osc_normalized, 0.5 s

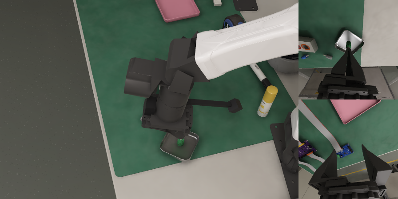R 397 -294 120, -5 -1 -100, 9 100 -1, 75. L 314 242 45, 13 -3 -99, 14 99 -2, 3. Camera 409 657 770, -3 -58 -81, -100 6 -1

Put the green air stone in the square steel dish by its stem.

[0.000, 0.000, 0.000, 0.000, 0.000, 0.000, -1.00, 0.010, 0.005, -0.006, -0.005, -0.024, -0.001, 0.07]
